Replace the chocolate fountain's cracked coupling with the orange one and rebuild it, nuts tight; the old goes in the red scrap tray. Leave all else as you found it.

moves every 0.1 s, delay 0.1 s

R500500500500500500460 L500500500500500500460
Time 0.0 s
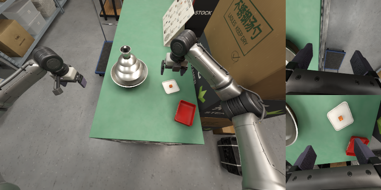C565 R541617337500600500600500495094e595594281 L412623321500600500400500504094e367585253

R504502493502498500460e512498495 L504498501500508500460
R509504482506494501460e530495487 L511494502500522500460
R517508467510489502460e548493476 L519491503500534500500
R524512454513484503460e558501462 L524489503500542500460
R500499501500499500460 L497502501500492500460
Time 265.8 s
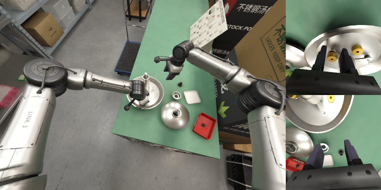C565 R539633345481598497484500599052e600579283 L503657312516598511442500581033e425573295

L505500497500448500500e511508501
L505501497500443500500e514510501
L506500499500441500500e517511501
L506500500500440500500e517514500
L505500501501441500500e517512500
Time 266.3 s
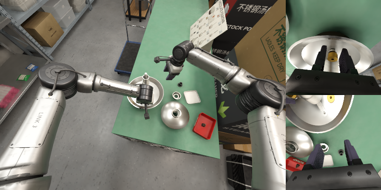C565 R539633345481598497484500599052e600579283 L506657311499598519400500496033e431578296

L505500502500442500500e516514499
L504500502500447500500e515512499
L503500503500453500500e513510499
L503500502500466500500
L501500501500483500500
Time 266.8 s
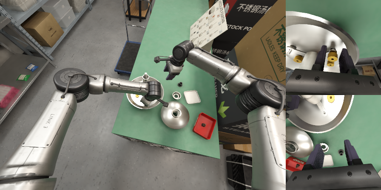C565 R539633345481598497484500599052e600579283 L508657312484598510445500416033e439584296

hold
hold
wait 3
L500501500
hold
hold
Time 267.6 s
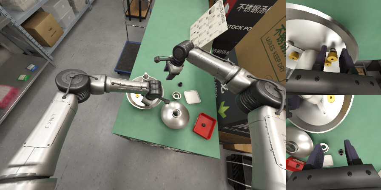C565 R539633345481598497484500599052e600579283 L508657312483598509453500412033e440585295

hold
L500500500500500500467
hold
hold
hold
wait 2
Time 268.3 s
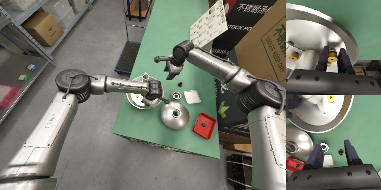C565 R539633345481598497484500599052e600579283 L508657312483598509453500412024e440585295

L500500500500506500500
L499500499500517500500
L498500498500530500500
L497500498500542500500e488490501
L495500498500552500500
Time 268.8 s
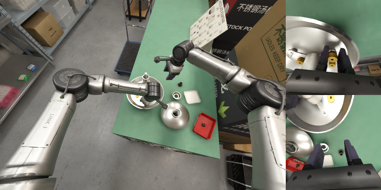C565 R539633345481598497484500599052e600579283 L508657311487598514427500431024e438584296

L495500499500557500500e483486501
L494500500500558500500e483484501
L494500501500559500500e482486500
L494500502500558500500e483488499
L495500503500557500500e485488499
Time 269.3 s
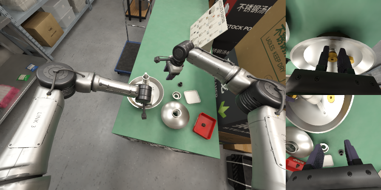C565 R539633345481598497484500599052e600579283 L505657311505598518404500529024e430577296

L496500504500553500500e491487500
L497500504500547500500
L498500503500534500500
L499500502500516500500
hold
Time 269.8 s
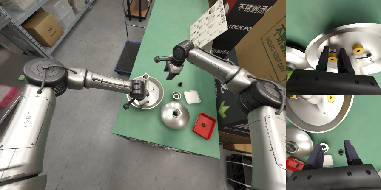C565 R539632345481598497484500599052e600579283 L503657312517598509455500589024e425572296

hold
L500500500500500500510
L500500500500500500509
hold
hold
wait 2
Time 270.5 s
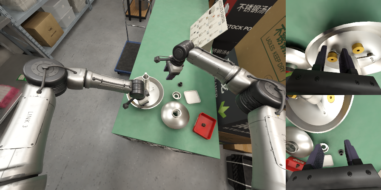C565 R539632345481598497484500599052e600579283 L503657312517598509456500590033e425572296

L500500500500498500500
L500500499500489500500
L501500498500477500500
L503500497500463500500e507503501
L504500497500452500500
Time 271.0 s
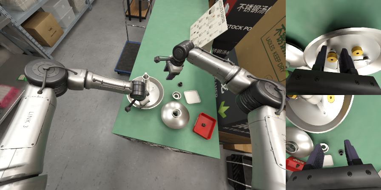C565 R539632345481598497484500599052e600579283 L503657312514598512436500577033e425573295

L505500498500445500500
L505500498500442500500e516512501
L506500499501441500500e519511501
L506500501501440500500e518513500
L506500502500441500500e517515499
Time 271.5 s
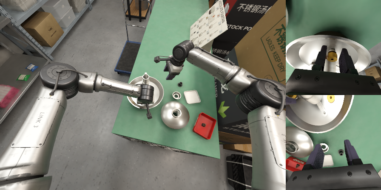C565 R539633345481598497484500599052e600579283 L506657311497598519401500486033e432578296

L505500502500444500500e516513499
L504500502500450500500e513510499
L503500502500458500500
L501500502501475500500
L500501501501490500500
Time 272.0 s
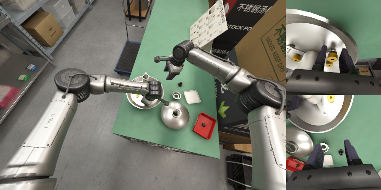C565 R539632345481598497484500599052e600579283 L508657312483598509450500414033e440584296

hold
hold
L500500500500501500467
hold
hold
hold
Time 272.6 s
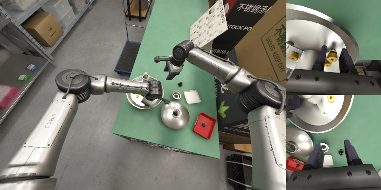C565 R539632345481598497484500599052e600579283 L508657312483598510452500412033e440585295

hold
hold
L500499500500502500500
L500499499500511500500
L499499499500523500500
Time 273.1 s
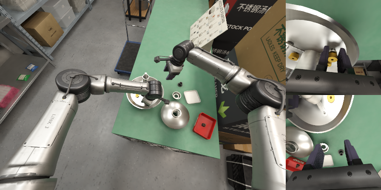C565 R539632345481598497484500599052e600579283 L508657312483598510451500413023e440585295

L497499498499537500500e491492501
L496499498499547500500
L495499498500554500500e484486501
L495500499500558500500e483485501
L494500500500559500500e484483501
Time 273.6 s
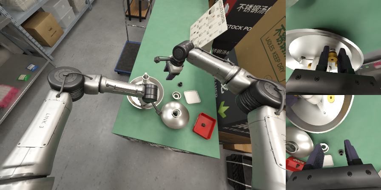C565 R539633345481598497484500599052e600579283 L507658311494598518406500465023e435581296

L494500501500559500500
L495500503500558500500
L495500503501556500500e487489499
L496500504501550500500e493488500
L497499503500541500500
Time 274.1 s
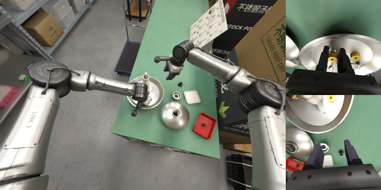C565 R539633345481598497484500599052e600579283 L504658311513598514424500565023e427574296

L498499502500525500500
hold
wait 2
L500499500500500500510
hold
hold
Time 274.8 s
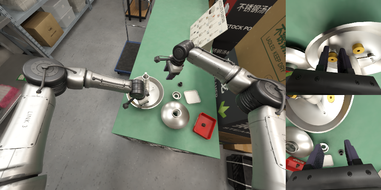C565 R539632345481598497484500599052e600578283 L503657312517598508456500590023e425572296

hold
hold
hold
L500501500500494500500
L501501499500484500500
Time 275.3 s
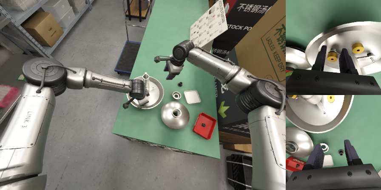C565 R539632345481598497484500599052e600579283 L503657312517598509455500589033e425572296

L502500497500470500500
L503500497500457500500e509505501
L504500497500448500500
L505500498500443500500
L505500498500441500500e517512501
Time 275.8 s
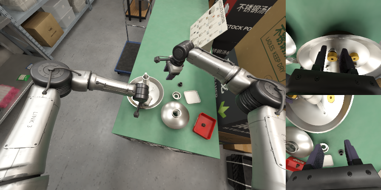C565 R539633345481598497484500599052e600579283 L505658311508598518408500539033e428575296

L506500500500441500500e519510501
L506500502500441500500e518512500
L505500502500442500500e517515499
L505500502500447500500e513514498
L504500503500452500500e511512498
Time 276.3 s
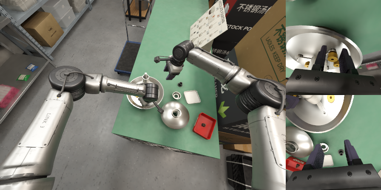C565 R539633345481598497484500599052e600579283 L508657311488598515422500438033e437582296

L502500502500466500500e508507499
L500500501500484500500
L500500500
hold
hold
L500500500500500500467
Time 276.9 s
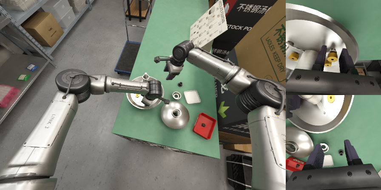C565 R539633345481598497484500599052e600579283 L508657312483598509452500412033e440585295

hold
hold
hold
hold
hold
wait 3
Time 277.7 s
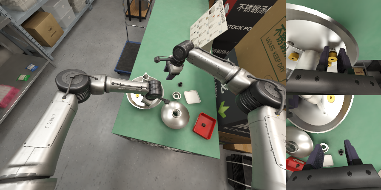C565 R539633345481598497484500599052e600579283 L508657312483598509452500412022e440585295

hold
L500500500500506500500
L499500499500516500500
L498500498500530500500
L497500498500543500500e491488502
L496500498500552500500
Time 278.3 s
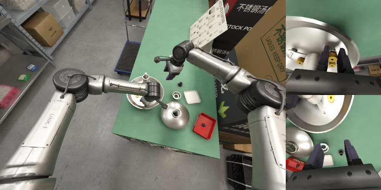C565 R539633345481598497484500599052e600579283 L508657311487598514427500431022e438584296

L495500499500556500500
L494500500500558500500e482488500
L494500501500559500500e482484500
L495500502500559500500e485484500
L495500503500557500500e485488499
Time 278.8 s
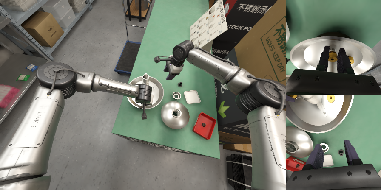C565 R539633345481598497484500599052e600579283 L505658311505598518404500529022e430577296

L496500503500553500500e488490499
L497500504500547500500e492492499
L498500503500534500500e497494500
L499500502500517500500
hold
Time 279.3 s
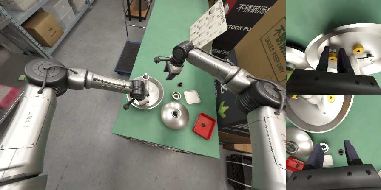C565 R539633345481598497484500599052e600578283 L503658312517598509455500589022e426572296

L500500500
hold
L500500500500499500511
hold
hold
hold
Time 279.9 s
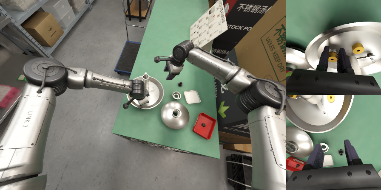C565 R539633345481598497484500599052e600579283 L503657312517598508455500589022e426572296

hold
hold
L500500500500494500500
L501500499500484500500
L502500497500471500500
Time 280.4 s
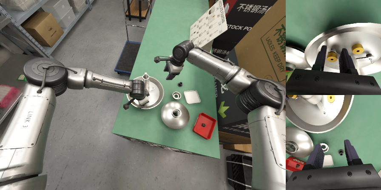C565 R539633345481598497484500599052e600579283 L503657312516598510450500586033e426572296

L503500496500458500500
L504500497500448500500e511508501
L506500498500443500500e514510501
L506500499501441500500e517512501
L506500500500440500500e516514500
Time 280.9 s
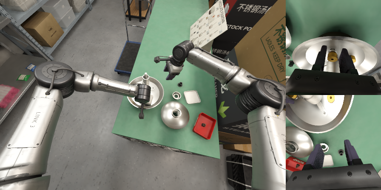C565 R539633345481598497484500599052e600579283 L506658311503598518402500519033e430576296

L505500501500440500500e518512500
L505500502500442500500
L505500503500447500500
L503500503501453500500
L502500502501466500500e508506499
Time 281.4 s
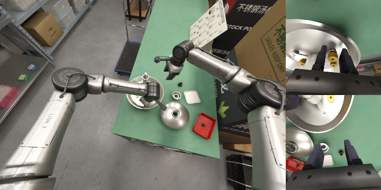C565 R539633345481598497484500599052e600579283 L508657312486598512434500425033e438583296

L501501501500484500500
L501500500500496500500
L500500500
hold
L500500500500500500467
L500500500
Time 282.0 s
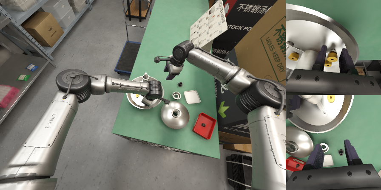C565 R539633345481598497484500599052e600579283 L508658312483598509452500412033e440585296

hold
hold
hold
hold
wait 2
L500500500500506500500
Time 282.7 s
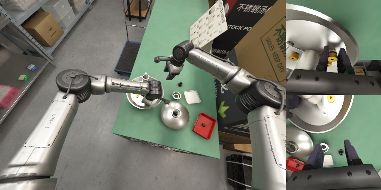C565 R539633345481598497484500599052e600579283 L508658312483598509452500412023e440585296

L499500499500516500500
L498500498500530500500
L497500498500543500500e490488502
L496500498500552500500
L495500499500556500500
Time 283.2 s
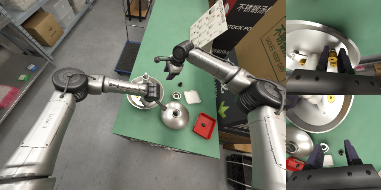C565 R539633345481598497484500599052e600579283 L508658311488598515421500438023e438582296

L494500500500559500500e481487500
L494500501500560500500e482484500
L495500502500558500500e486485500
L495500503500557500500e486488499
L496500504500553500500e489491499
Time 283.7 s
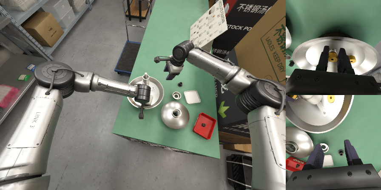C565 R539633345481598497484500599052e600579283 L505658311508598518408500539023e429575296

L497500504500547500500e495491500
L498500503500534500500
L499500502500516500500
hold
hold
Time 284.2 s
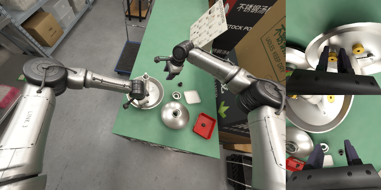C565 R539633345481598497484500599052e600579283 L503658312518598508455500589023e425572296

L500500500500500500510
hold
hold
hold
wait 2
L500500500500498500500
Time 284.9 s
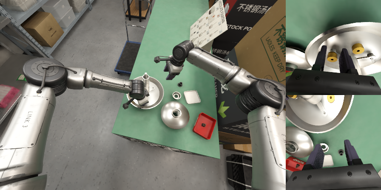C565 R539633345481598497484500599052e600579283 L503658312518598508456500590033e425572296

L501500499500489500500
L502500498500477500500
L503500497500463501500
L503500497500452501500e509507501
L505500498500446500500
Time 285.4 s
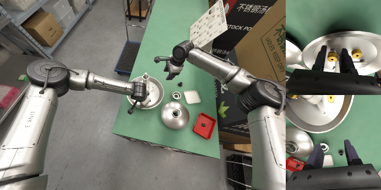C565 R539633345481598497484500599052e600579283 L504658311512598514424500564033e426573296

L505500498500442500500e516511501
L506500499500440500500e518511501
L506500501501440500500e517513500
L505500502501442500500e516515499
L505500502500444500500e516512499
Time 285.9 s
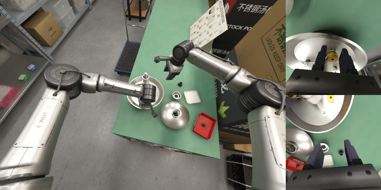C565 R539632345481598497484500599052e600579283 L507657311493598518407500464033e434579296

L504501503500449500500
L503500503500458500500
L501500501500475500500
L500500500
hold
